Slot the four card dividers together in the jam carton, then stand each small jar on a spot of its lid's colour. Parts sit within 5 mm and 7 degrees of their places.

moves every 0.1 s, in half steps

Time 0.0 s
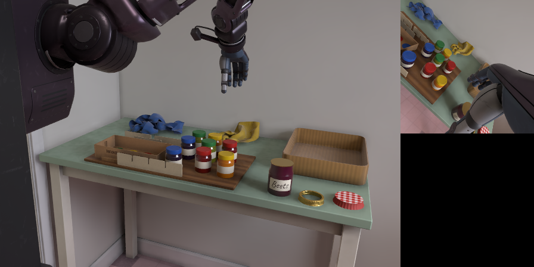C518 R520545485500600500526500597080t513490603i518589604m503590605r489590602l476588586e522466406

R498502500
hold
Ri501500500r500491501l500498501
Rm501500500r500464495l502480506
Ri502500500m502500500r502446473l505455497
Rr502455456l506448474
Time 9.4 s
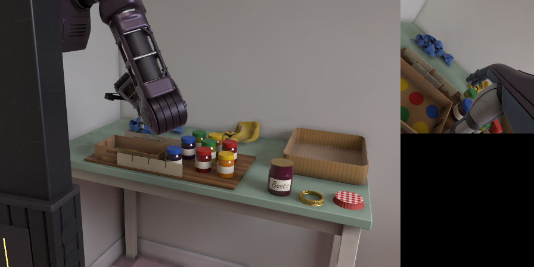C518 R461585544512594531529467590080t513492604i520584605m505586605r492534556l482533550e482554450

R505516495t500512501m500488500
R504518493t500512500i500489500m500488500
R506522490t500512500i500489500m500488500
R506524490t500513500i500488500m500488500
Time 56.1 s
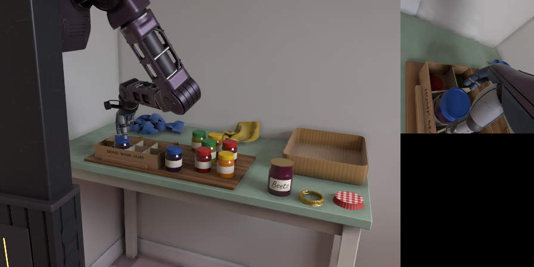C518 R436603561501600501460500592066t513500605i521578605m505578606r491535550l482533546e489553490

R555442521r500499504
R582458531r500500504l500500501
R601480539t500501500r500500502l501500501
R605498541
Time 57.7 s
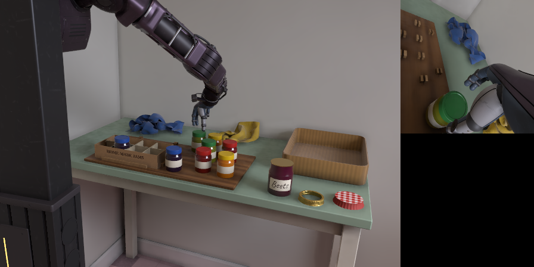C518 R504602587499600500460499592064t513501605i520577606m505578606r491534556l482533550e503533507

R500502500500500498500
hold
hold
hold
hold
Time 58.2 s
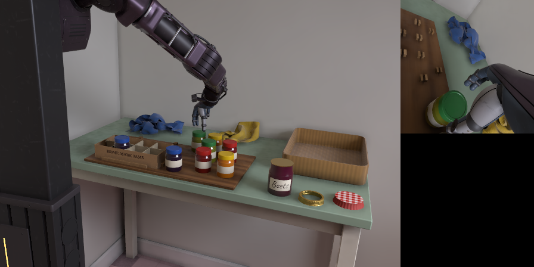C518 R503602587500600500460500592064t513501605i520577606m505578606r491534556l482533550e503533507

hold
hold
R498500499
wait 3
R498520500t500503500i500496500m500496500
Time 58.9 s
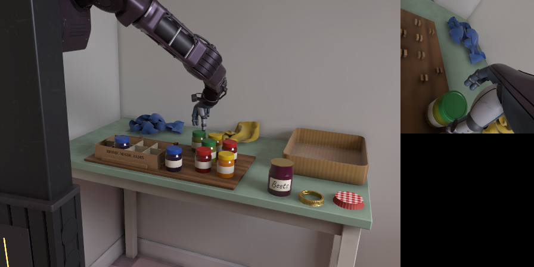C518 R503602587500600500460500592064t513501605i520577606m505578606r491534556l482533550e503533507

R496536501
R496542501t500503500i500496500m500496500
R498536500t500503500i500496500m500495500
R498522500t500503500i500496500m500495500
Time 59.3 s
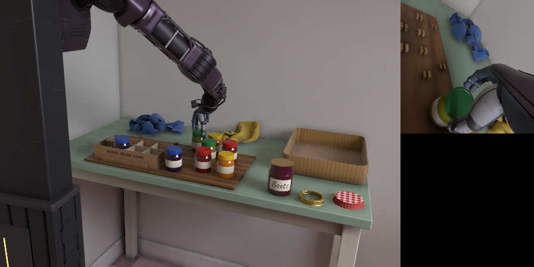C518 R503608587500600500460500592056t513504605i520573606m505574606r491534556l482533550e499535510

Rt500503500i500496500m500495500
Rt500503500i500496500m500495500
Rt500503500i500496500m500494500
Rt500504500i500496500m500499500
Ri500499500m500498499
Rt500513499i500495499m500494498r500500498l500500499
Rt501521497i499491499m500489497l500500498
Rt501523496i499489498m500488497r500500497
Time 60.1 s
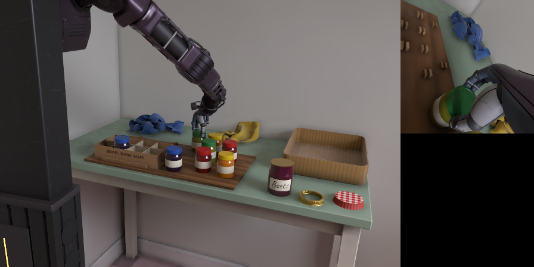C518 R503610587500600500460500592046t513509605i520568605m505568605r491534554l482533548e498536511

Rt501524496i499488498m500487497l501500498
Ri499487498m499486497r500500498l501500498
R500492500r500500498
R500478498498498499500r500500498l500500498
R485458500
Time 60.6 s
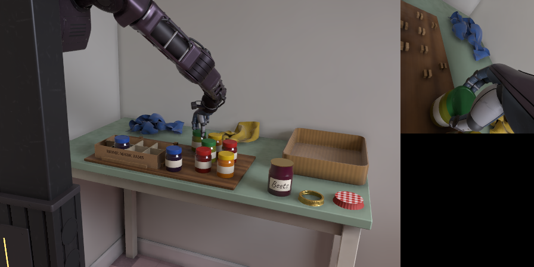C518 R503609587500600500460500592045t513509605i520567605m505567605r492534552l483533546e499535510

R460438498r500500498l500500498
R429434495
R405446491e532480473
R386464490500500502500r500501498l500501499e513492486
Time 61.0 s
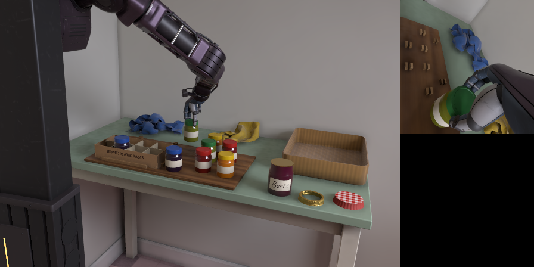C518 R493598586501600499459501591045t513509605i520567605m505567605r492534549l482533544e506531504

R380478491e497506497
R378486490e484518502
R378490490e475526508
R378492490
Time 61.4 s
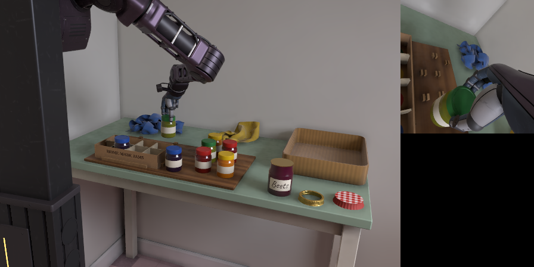C518 R471594585501600499459501591045t513509605i520567605m505567605r492534548l482534543e504534504

R380492491
R378492490
R380492489
R380494489
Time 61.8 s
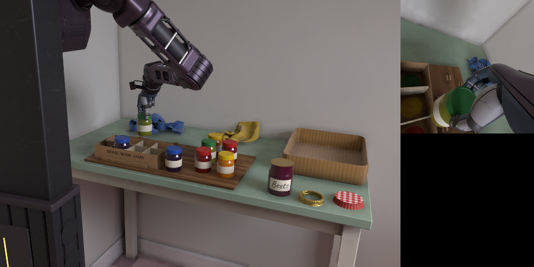C518 R449593583501600499460501592045t513509605i520567605m505567605r492535548l482534543e496540507

R380498489
R395504492
R416512492
R447516495
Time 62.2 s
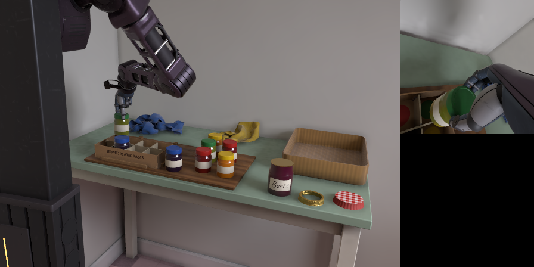C518 R429593581501600499460501592045t513509605i520567605m505567605r492535548l482534543e484546511

hold
hold
R500502500
hold
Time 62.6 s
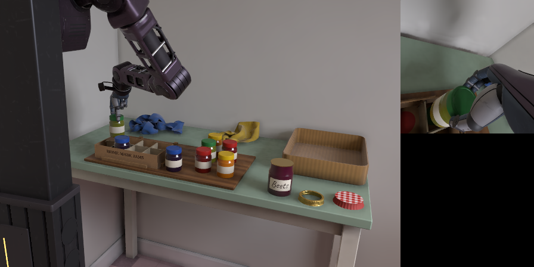C518 R426594581501600499460501592045t513509605i520567605m505567605r492534548l482534543e482547511

hold
R498504500502500500500
R496512501
R496526499502500500500
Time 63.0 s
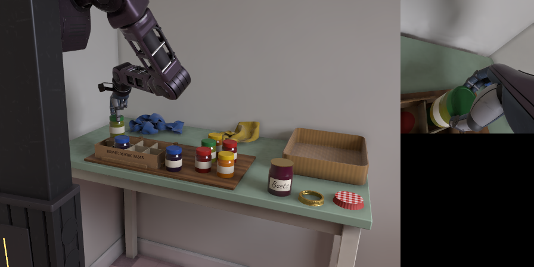C518 R426595581501600500460500592045t513509605i520567605m505567605r492535548l482534543e481548511

R498540499502500500500
R500554498
R498558500
R498550500
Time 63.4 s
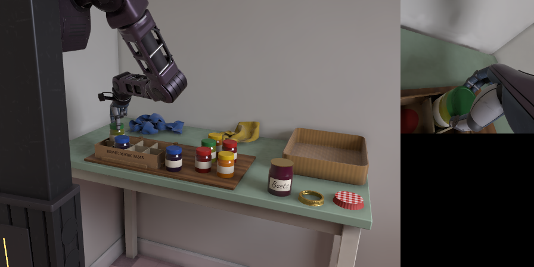C518 R426604581501600501460500591045t513509605i520567605m505567605r492535548l482534543e479550509

R498534500e492502502
R500516500
R500506500
hold
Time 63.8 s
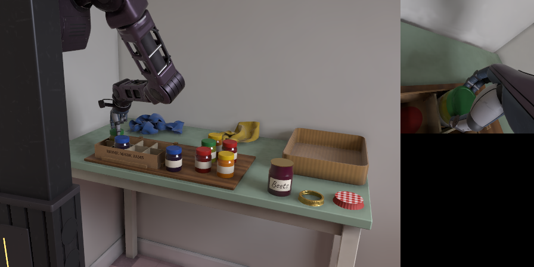C518 R426609581501600501460499592045t513509605i520567605m505567605r492534548l482534543e478550510

hold
R498502499t500512499i499494500m501493499
Rt500499500i500499500m500499500
Rt500498500i500502500m500502500
R500498500t500496500i500504500m499504500
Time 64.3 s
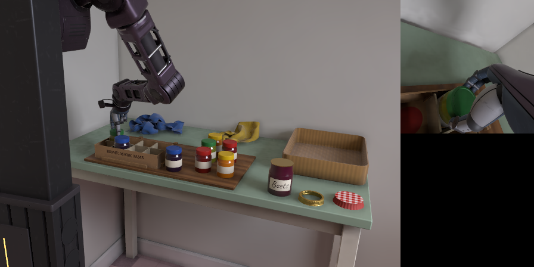C518 R426609581501600501460499592049t513507605i520568605m505568606r492535548l482534543e477550510

R500486500t500492500i500510500m500511500r500500502l500500501
R504470499i500509500r500500503l500500503
R522450498t500496500m501506500l500499502
R545436499i500502500r500499505l500499505
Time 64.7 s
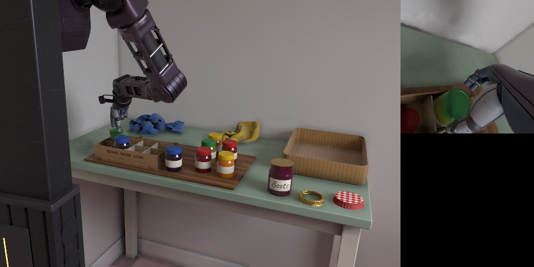C518 R427603581501600501460499592065t513500605i520577605m505578606r492534551l482534546e480549510

R578444499500502500500t500501500
R603464499500504500500r500500504
R619490497498506500500r500500502
R624504500
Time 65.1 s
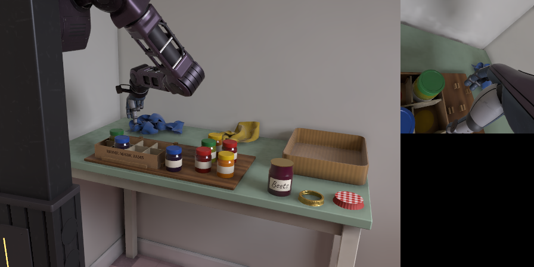C518 R444595581501600501462499592065t513500605i520578605m505578606r492534555l482533549e493543506

R623514498498504500500l501500501
R624514500500504500500
R625514497500506500500
R623514498500506500500
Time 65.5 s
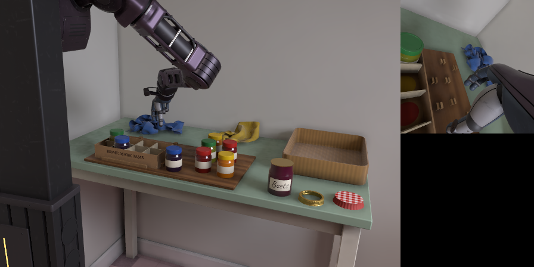C518 R468597581500600501464500593065t513500605i520578605m505578606r492533555l482533550e503537501

R621516498500506500500
R622514500
R622516500500504500500
R624514500500504500500
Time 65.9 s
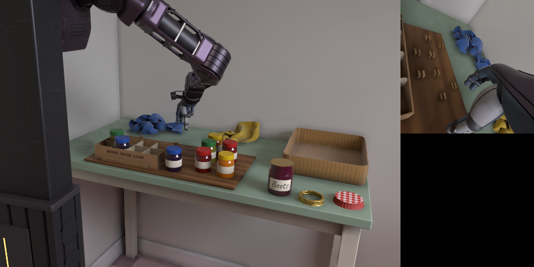C518 R491600580500600500467500594065t513500605i520578605m505578606r492533555l482533550e509531498

R621514498500506500500
R619514499
R601512499500502498500
R574510500
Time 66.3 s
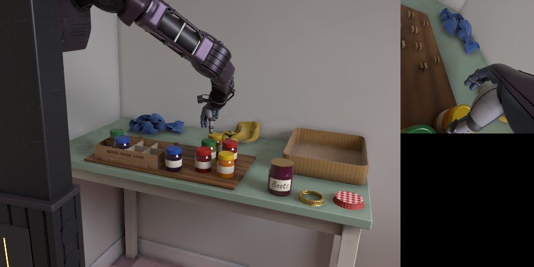C518 R511602580499600500469499595065t513500605i520578605m505578606r492533555l482533550e508530501

R539506500500500498500
hold
hold
hold
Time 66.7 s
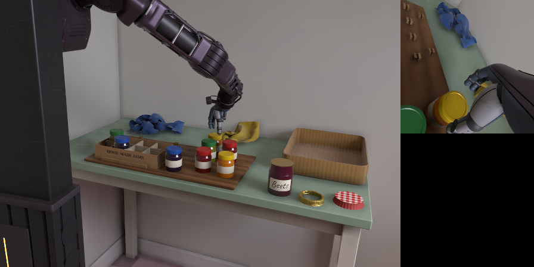C518 R518603580500600500469500595065t513500605i520578605m505578606r492533555l482533550e507531503

R498518499t500504500i500496500m500496500
R498532499
R498540499i500496500m500496500
R498534500t500503500i500496500m500495500
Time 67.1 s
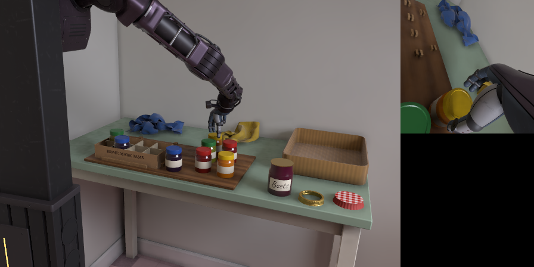C518 R518607580500600500469500595058t513504605i520574605m505574606r492533555l482533550e504533505

R498522500t500503500i500496500m500495500
Rt500503500i500496500m500495500
Rt500503500i500496500m500494500
Rt500503500i500495500m500499500
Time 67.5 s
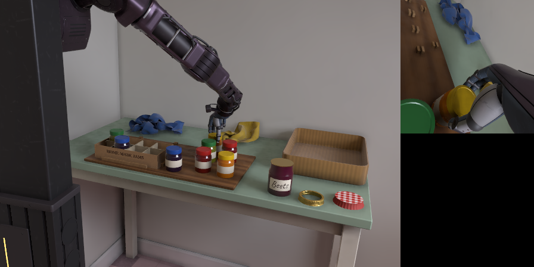C518 R518610580500600500469500595050t513507605i520570605m505569606r492533555l482533550e502534507

Rt500504500
Rt499500500i500500499m500498499
Rt500508499i500496499m500493498r500500499l500500499
Rt501517498i499492499m500490497r500500497l500500498
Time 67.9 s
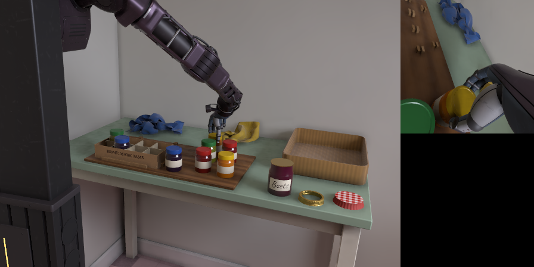C518 R518610580500600500469500595047t513508605i520568605m505567605r492534555l482533549e502534507

Rt502524496i499489499m500488497
Ri499489499l500500498
Rt501524496i499487498m500487497r500500498l500500498
R498492499t501523496r500500498
R498476499r500500498l501500498
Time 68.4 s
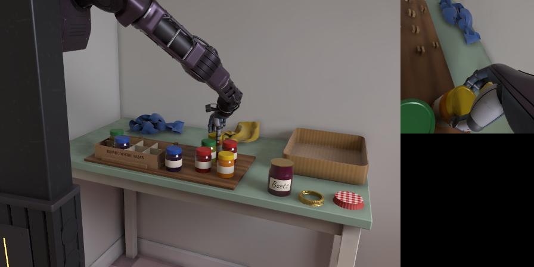C518 R518609580500600500469500595045t513509605i520567605m505567605r492533551l482533547e502534507

R485454500500500498500r500500498e543472464
R459436500
R427434496500498500500r500500498l500500498
R401448492
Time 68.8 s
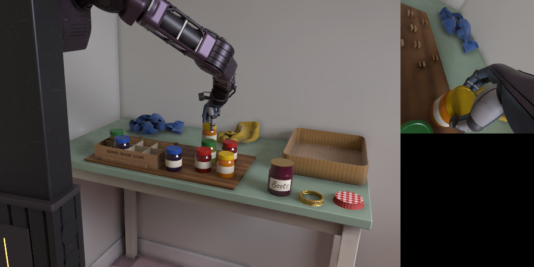C518 R510598580501600500469501595045t513509605i520567605m505567605r492533549l483533545e510528500

R385464492500496502500
R377478494500494502500
R377486494500494502500t502524496i498488499r500501499l500501499
R377490494499494502500
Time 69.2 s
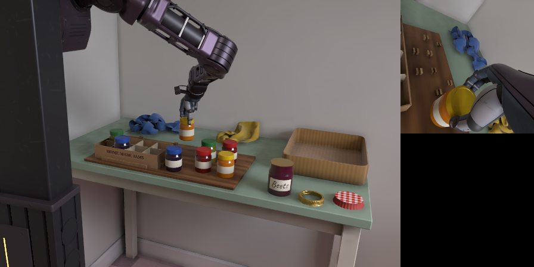C518 R488594578501600500466500594045t513509605i520567605m505567605r492534548l482534544e512527497

R376492492
R376492492500496500500
R377492494500494500500i499488498m500488498r499501499l500501499
R379492494500494502500
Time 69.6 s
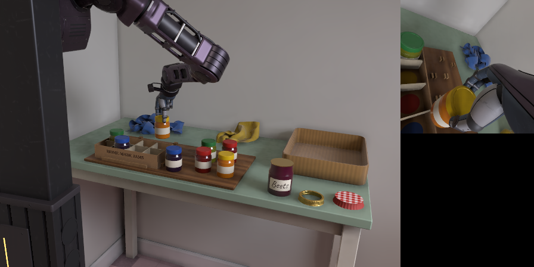C518 R466593577501600500463501593045t513509605i520567605m505567605r492535547l482535543e508532499

R381494493500494502500
R381498493
R393504494500496500500r500501500e452534529
R414512495e456528523
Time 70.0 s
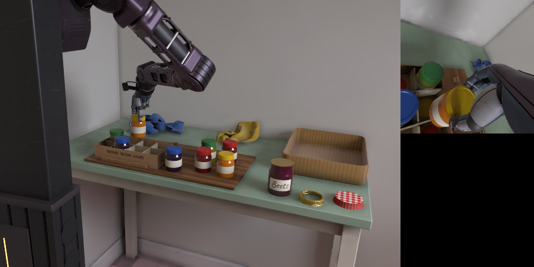C518 R445593576500600500461500592045t513509605i520567605m505567606r491535547l482535542e499540503

R448516497e470518514
R472512497
hold
hold
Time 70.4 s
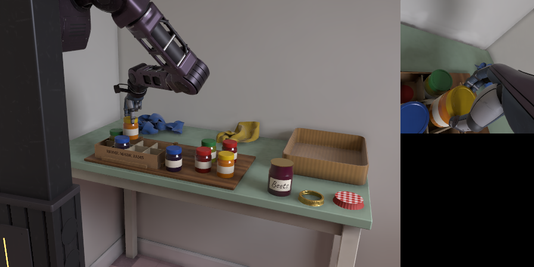C518 R440595575500600500460500592045t514509605i520567605m505567606r492536547l482535542e495542505

R500500500
hold
hold
R500500500
hold
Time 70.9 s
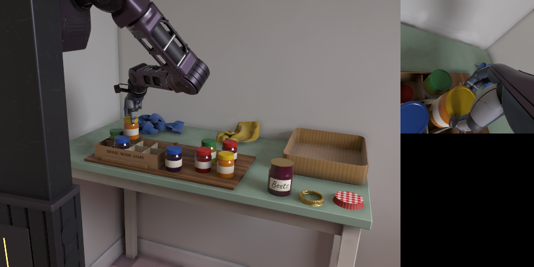C518 R440594575500600500460500592045t514509605i520567605m505567606r492536547l482535542e495542505

R500500500
hold
hold
R498506500502500500500
R498512500
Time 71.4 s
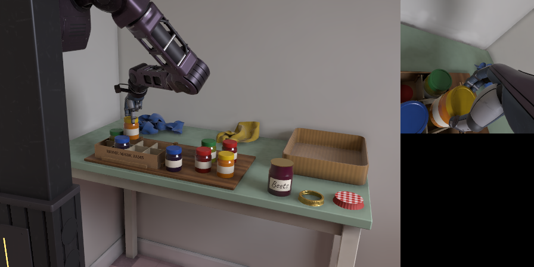C518 R441595576500600500460500592045t514509605i520567605m505567606r492536547l482535542e495542505

R498528500502500500500
R498540500
R498554499
R500556498
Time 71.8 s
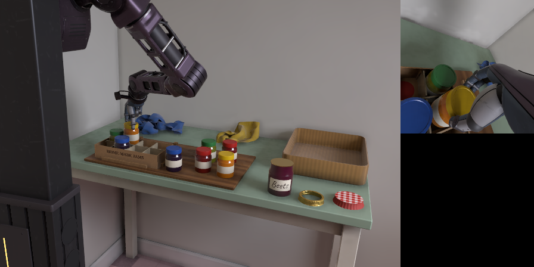C518 R441601576500600501460499592045t514509605i520567605m505567606r492536547l482535542e493544504

R500548498
R500534500
hold
R498508500
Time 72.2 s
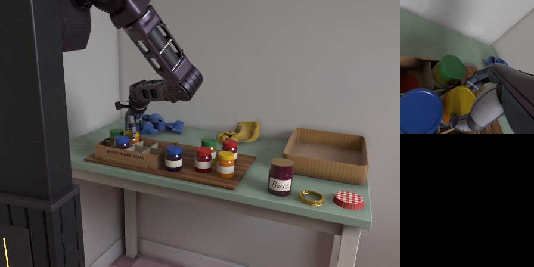C518 R441608576500600501460499592045t514509605i520567605m505567606r492536547l482535542e490547503

hold
R498500499
hold
hold
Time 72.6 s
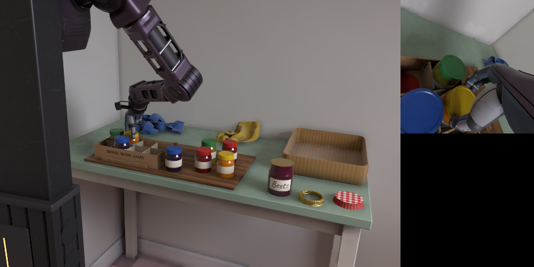C518 R441609576500600501460499592045t514509605i520567605m505567606r492536547l482535542e490547503

R500504500t500512499i499494499m500494499
Rt500501500i500499500m500499500
R498502500t500498500i500502500m500502500
R498498500t500496500i500504500m500504500
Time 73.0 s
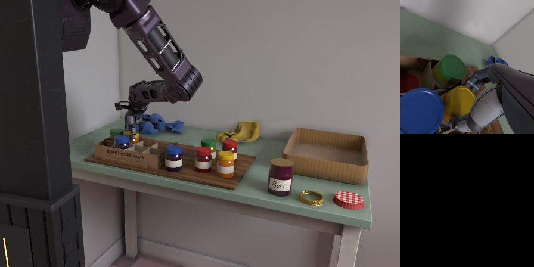C518 R441609576500600501460499592048t513507605i520568605m505568606r492536547l482535542e490547503

R498490499501500498500t500491500i500511500m500512500r500500501l500499501
R500480498m500511500r500497503l500498504
R513462495t499496500i500506500m500507499r500499505l500499503
R532448494t499501500m500501499r500499503l501498503
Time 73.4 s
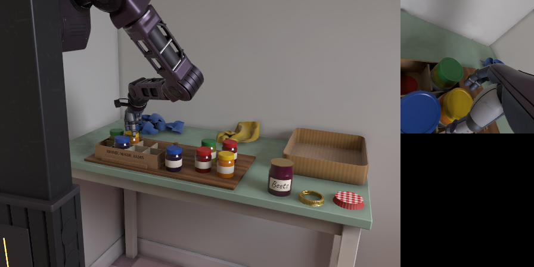C518 R441605575501600502460499592067t513499605i520578606m505579606r492534550l482534545e492546503

R563450488r500500502l501499504
R590464481r500501503
R608482479r500500503e572446465
R614494477
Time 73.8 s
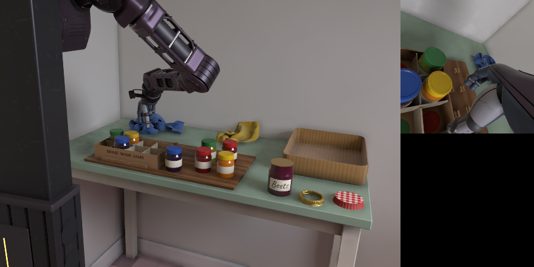C518 R456597573501600502460499592064t513501605i520578606m505578605r492534553l482533549e503538498

R612502478498500500500r500500502l500500501
R614504477
R612506478r500500501
R612508478
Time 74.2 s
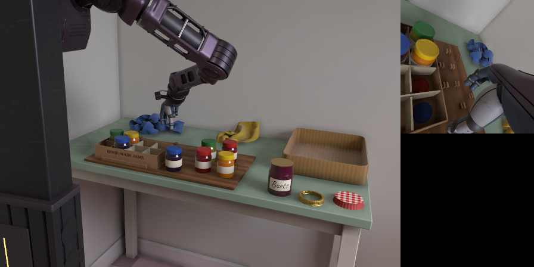C518 R477597568501600501460499592064t513501605i520578606m505578605r492534555l482533550e513528491

R614508479
R614508479498500500500
R612510478
R604514480
